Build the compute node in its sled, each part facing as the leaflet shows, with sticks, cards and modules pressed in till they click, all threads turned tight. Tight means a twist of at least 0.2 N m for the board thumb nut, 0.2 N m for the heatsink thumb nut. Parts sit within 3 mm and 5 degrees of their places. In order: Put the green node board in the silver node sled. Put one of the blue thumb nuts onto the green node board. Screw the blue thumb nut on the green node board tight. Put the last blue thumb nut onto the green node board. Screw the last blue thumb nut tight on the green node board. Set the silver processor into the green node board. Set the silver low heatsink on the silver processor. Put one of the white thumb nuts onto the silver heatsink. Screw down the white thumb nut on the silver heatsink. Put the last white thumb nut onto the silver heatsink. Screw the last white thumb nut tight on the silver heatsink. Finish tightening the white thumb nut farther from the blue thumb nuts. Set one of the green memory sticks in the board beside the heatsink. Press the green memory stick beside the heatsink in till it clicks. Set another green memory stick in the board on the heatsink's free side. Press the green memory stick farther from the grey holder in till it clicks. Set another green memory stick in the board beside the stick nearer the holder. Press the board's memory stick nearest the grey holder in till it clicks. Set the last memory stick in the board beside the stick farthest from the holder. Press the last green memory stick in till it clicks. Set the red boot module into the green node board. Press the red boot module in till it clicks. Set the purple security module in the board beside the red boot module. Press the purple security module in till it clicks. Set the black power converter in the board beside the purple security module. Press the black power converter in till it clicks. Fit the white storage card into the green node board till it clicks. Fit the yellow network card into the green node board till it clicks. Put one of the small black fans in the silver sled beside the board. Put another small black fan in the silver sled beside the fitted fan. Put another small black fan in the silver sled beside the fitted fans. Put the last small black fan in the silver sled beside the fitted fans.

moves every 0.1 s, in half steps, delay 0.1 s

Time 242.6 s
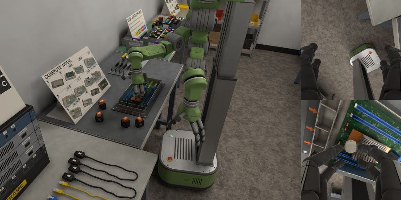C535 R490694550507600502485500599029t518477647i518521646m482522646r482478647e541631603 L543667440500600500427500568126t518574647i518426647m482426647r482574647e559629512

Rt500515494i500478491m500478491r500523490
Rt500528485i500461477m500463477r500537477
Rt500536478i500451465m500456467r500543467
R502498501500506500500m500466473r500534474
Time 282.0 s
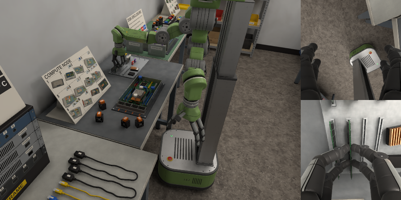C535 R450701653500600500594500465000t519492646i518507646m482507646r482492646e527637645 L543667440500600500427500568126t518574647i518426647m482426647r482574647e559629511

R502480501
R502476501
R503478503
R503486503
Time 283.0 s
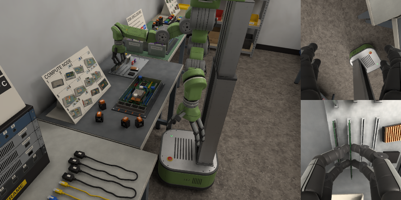C535 R450696653500600500594500465000t519492646i518507646m482507646r482492646e526636645 L543667440500600500427500568126t518574647i518426647m482426647r482574647e559629511

R503462499
R507442483
R511432464
R520452434
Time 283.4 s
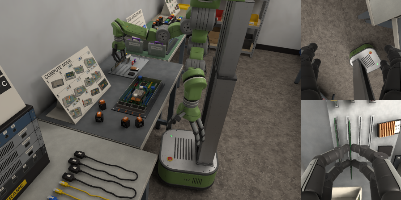C535 R451685649500600500594500465000t519492646i518507646m482507646r482492646e527634643 L543667440500600500427500568126t518574647i518426647m482426647r482574647e559629511

R526480409499498497500
R530496395
R529498397499500497500
R529500397
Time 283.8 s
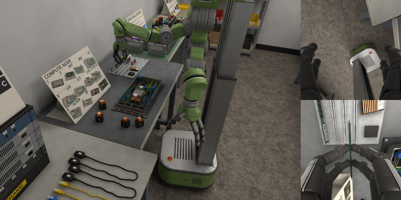C535 R456683631501600500594499466000t519492646i518507646m482507646r482492646e530635637 L543667440500600500427500568126t518574647i518426647m482426647r482574647e559629511

R529500397
R531500398497500497500
R530498400
R528498399
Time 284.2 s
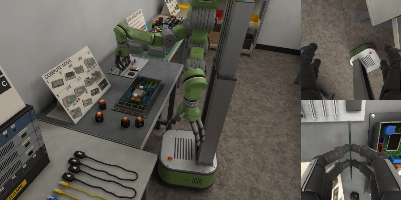C535 R462683608502600500594498466000t519492646i518507646m482507646r482492646e534636629 L543667440500600500427500568126t518574647i518426647m482426647r482574647e559629511

R528500399498498499500
R529500397
R531500398
R529502402499500497500
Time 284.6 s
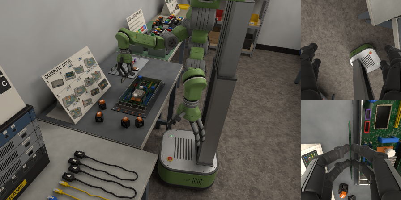C535 R468683585503600500594497467000t519492646i518507646m482507646r482492646e534636620 L543667440500600500427500568126t518574647i518426647m482426647r482574647e559629512

R527508407
R520530433
R513552464
R506552487
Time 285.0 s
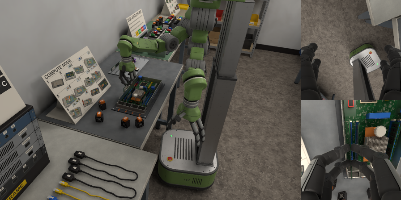C535 R473688568504600500594496467000t519492646i518507646m482507646r482492646e534635611 L543667440500600500427500568126t518574647i518426647m482426647r482574647e559629512

R503538499496500500500
R503522503
hold
hold
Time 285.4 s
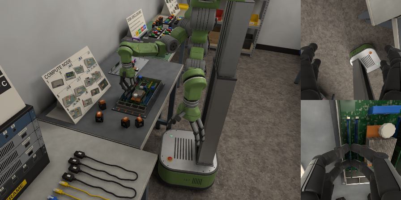C535 R473695567504600498594495467000t519492646i518507646m482507646r482492646e535638611 L543667440500600500427500568126t518574647i518426647m482426647r482574647e559629512

hold
R501504503
R500508504
R503510503
R503510503
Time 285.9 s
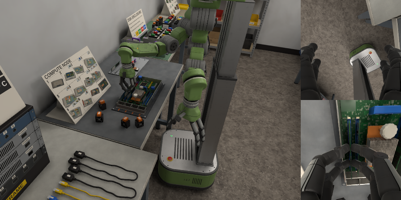C535 R473697567504600498594495467000t519492646i518507646m482507646r482492646e535639611 L543667440500600500427500568126t518574647i518426647m482426647r482574647e559629512

hold
R502500501
hold
hold
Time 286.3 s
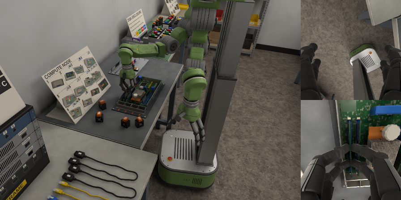C535 R473698567504600498594495467000t519492646i518507646m482507646r482492646e535639611 L543667440500600500427500568126t518574647i518426647m482426647r482574647e559629512

Rt500506497i500491496m500492496r500510495
Rt500502499i500497499m500497499r500503499
Rt500499500i500501500m500501500r500499500
Rt500499500m500501500r500499500
Rt500498500i500502500m500502500r500498500
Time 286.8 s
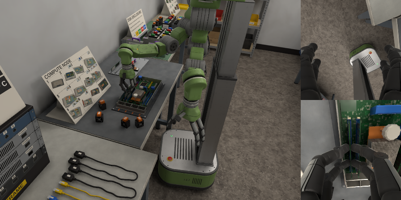C535 R473698567504600498594495467001t519490646i518507646m482508646r482491647e535639611 L543667440500600500427500568126t518574647i518426647m482426647r482574647e559629512

Ri500502500m500502500
Ri500503500m500502500
Rm500503500
hold
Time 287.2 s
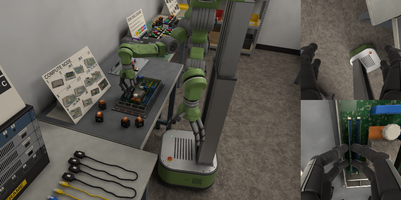C535 R473698567504600498594495467003t519489646i518508646m482508646r482489647e535639611 L543667440500600500427500568126t518574647i518426647m482426647r482574647e559629512

Rt500501500i500503501
Rm500503501
Ri500503501
hold
Ri500503501
R504492502
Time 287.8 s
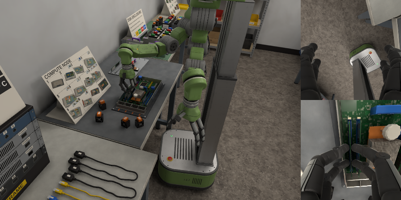C535 R473698567504600498594495467003t519490646i518509646m482510645r482489647e535639611 L543667440500600500427500568126t518574647i518426647m482426647r482574647e559629512

R504484502501500503500m500503502
R502482501502500505500m500502501r500499500
R504486502503498508500t500499500
R502490501
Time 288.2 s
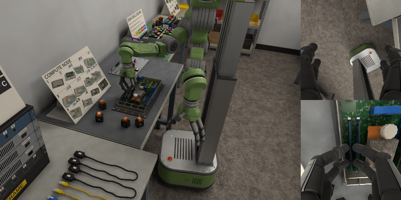C535 R473695567503600499594497467006t519490646i518511646m482512647r482489647e536639611 L543667440500600500427500568126t518574647i518426647m482426647r482574647e559629512

R502496501501500503500t500498500
hold
hold
hold
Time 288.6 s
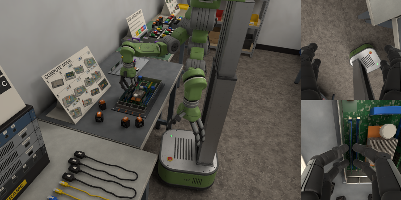C535 R473694567500600500594500467008t519488646i518511646m482512647r482488647e537639611 L543667440500600500427500568126t518574647i518426647m482426647r482574647e559629512

Rt500502500i500498500m500497500r500503500
Rt500504500i500495500m500495500r500505500
Rt500504500m500495500r500505500
Rt500504500i500495500m500494500r500506500
Rt500504500i500496500
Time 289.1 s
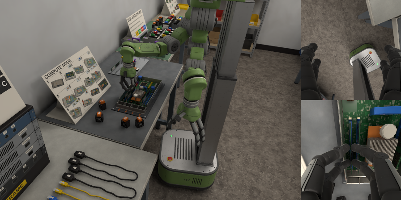C535 R473694567500600500594500467000t519492646i518508647m482508647r482493647e537639611 L543667440500600500427500568126t518574647i518426647m482426647r482574647e559629512

R502508501t500501500i500498499m500498499r500502499
R502516501t500510495i500484492m500483491r500517491
R504520502t500515492i500477488m500476487r500524487
R502522501t500508497i500488495m500488495r500512495
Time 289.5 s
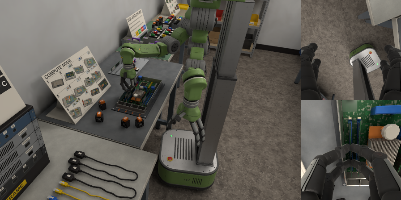C535 R473696567500600500594500467000t519495645i518504645m482504646r482496646e537639611 L543667440500600500427500568126t518574647i518426647m482426647r482574647e559629512

R504530502t500507497i500488495m500488495r500513494
R503536503501498498500t500508496i500487494m500486494r500515493
R501536503t500508496r500515493
Rt500509496i500486494m500485493r500516493
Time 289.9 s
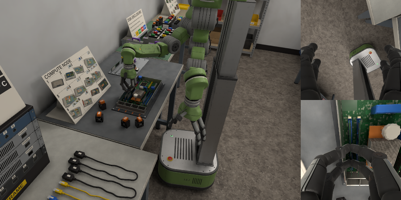C535 R473697567498600499594501467000t519495646i518504645m482504646r482495646e536639611 L544666441499600500427499568126t518574647i518426647m482426647r482574647e559629512

R503536503t500510495i500485493m500484492r500517492
Rt500511495i500484493m500483492r500519492
Rt500512494i500482492m500481491r500520491
Rt500513493i500481491m500480490r500521490
R501534503t500511494i500482491m500481490r500520490
R501526503t500512494i500481491m500480490r500521490
R503516503t500514493i500480490m500479489r500522489
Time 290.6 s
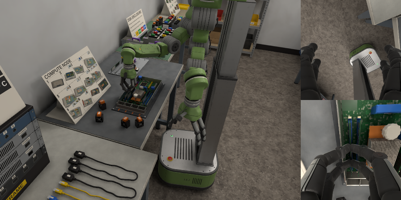C535 R473697567499600499594501467000t519495646i518504645m482504645r482496645e536640611 L544667441500600500427499568126t518574647i518426647m482426647r482574647e559629511

R501496503t500513493
R501478503t500514493i500479489m500478488r500523488
R504468502t500515492i500477488m500476487r500525487
R506470502t500516491i500476487m500475486r500526485
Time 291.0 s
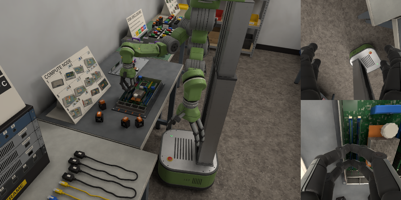C535 R473693566500600500595500468000t519495646i518504645m482505646r482495646e536639611 L543667440500600501427500568126t518574647i518426647m482426647r482574647e559629511

R505482504t500517490i500475485m500473484r500527484
Rt500519489i500474484m500472483r500528482
Ri500473483m500471482r500529482
Rt500520488i500472482m500470481r500530480
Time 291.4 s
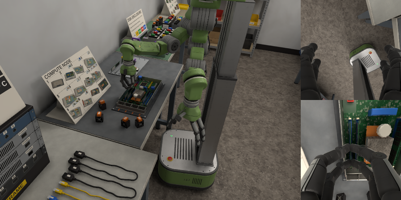C535 R473691567500600500595500468000t519494646i518504645m482505646r482496646e536638610 L543667440500600500427500568126t518574647i518426647m482426647r482574647e559629512

R502500501t500518490i500475485m500473484r500527483
Rt500511494i500484492m500483491r500517491
R501494507t500508495i500487493m500486492r500514492
R497484516t500501497i500498497m500496496r500504496
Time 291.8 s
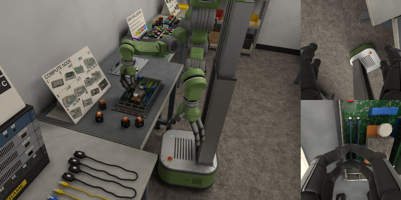C535 R473691567500600500595500468000t519494646i518504645m482506646r482495647e536638611 L543667440500600500427500568126t518574647i518426647m482426647r482574647e559629512

R489480541t500493499i500509500m500507499r500492499
R478486571t500490501i500514502m500511501r500488501
R470494594t500492501r500489501
R469498602500502500500i500507502r500493501
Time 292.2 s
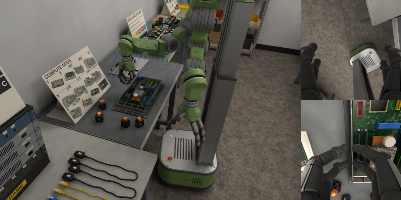C535 R469688578500600500595500468011t519486646i518513646m482513646r482488646e536638614 L543667440500600500427500568126t518574647i518426647m482426647r482574647e559629512

R469500602t500499500i500501500m500502500r500498500
R467498601t500501500i500499500
R467498601m500499500r500501500
R469500602i500499500
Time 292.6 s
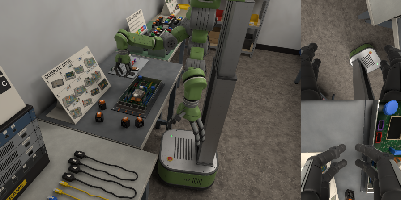C535 R461688603500600500594500467016t519484646i518516647m482516646r482484646e533639626 L543667440500600500427500568126t518574647i518426647m482426647r482574647e559629512

R469500602502502501500t500501500i500499500m500499500r500502500
R467498601m500499500
R467498601
R469500602t500501500i500499500m500499500r500501500
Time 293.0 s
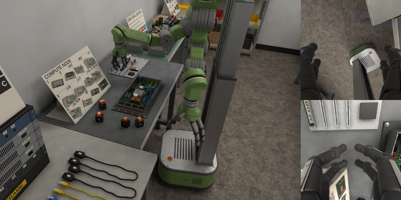C535 R454688622500600500594500466014t519485646i518515647m482515647r482485646e530637632 L543667440500600500427500568126t518574647i518426647m482426647r482574647e559629511

R469498602m500499500
R469498602
R471506598500502500500
R471516592
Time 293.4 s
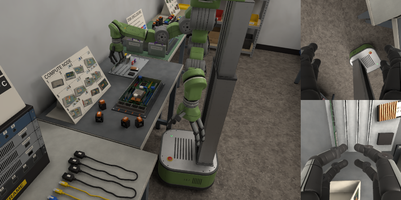C535 R447688644500600500594500466013t519486646i518514647m482514647r482486646e524634640 L543667440500600500427500568126t518574647i518426647m482426647r482574647e559629511

R478524571
R491530535501500503500
R500526511
R502512501
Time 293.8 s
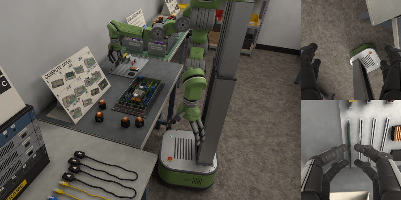C535 R443694656501600499594499465013t519486646i518514647m482514647r482486646e519631647 L543667441500600500427500568126t518574647i518426647m482426647r482574647e559629511

hold
R502498501
hold
R501506503
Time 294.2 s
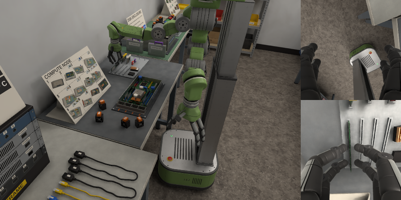C535 R443695656500600500594500465013t519486646i518514647m482514647r482486646e519632647 L543667440500600500427500568126t518574647i518426647m482426647r482574647e559629511

R501518503
R503524503
R503524503
R504518502
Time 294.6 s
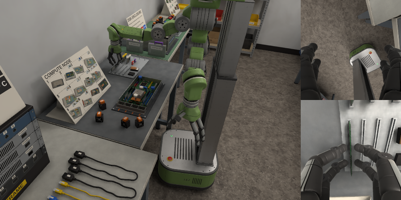C535 R442699657500600500594500465013t519486646i518514647m482514647r482486646e519632647 L543667440500600500427500568126t518574647i518426647m482426647r482574647e559629511

R502508501
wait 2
Rt500502500i500497500m500497500r500502500
Rt500504500i500495500m500495500r500504500
Rt500504500i500495500r500505500
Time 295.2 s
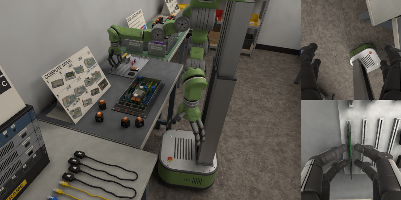C535 R442701657500600500594500465012t519486646i518514647m482514647r482486646e519633647 L543667440500600500427500568126t518574647i518426647m482426647r482574647e559629511

Rt500504500i500495500m500495500r500505500
Rt500504500i500495500m500495500r500505500
Rt500504500i500495500m500495500r500505500
Rt500501500i500497499m500498499r500502499
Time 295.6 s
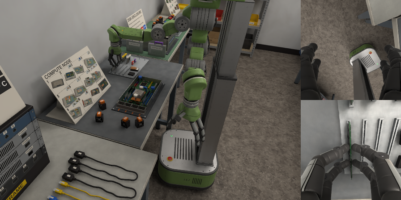C535 R442701657500600500594500465001t519491647i518508647m482508647r482491647e519633647 L543667440500600500427500568126t518574647i518426647m482426647r482574647e559629511

Rt500504497i500493496m500493496r500507496
Rt500507496i500488494m500488494r500512494
Rt500509496i500487494m500487494r500513494
Ri500488494
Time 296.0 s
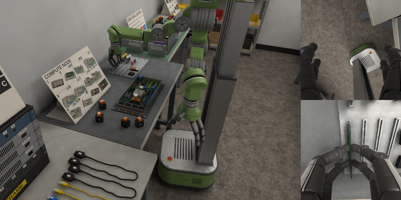C535 R442701657500600500594500465000t519492646i518507646m482507646r482492646e519633647 L543667440500600500427500568126t518574647i518426647m482426647r482574647e559629511

hold
R504496502
R502488501
R502480501
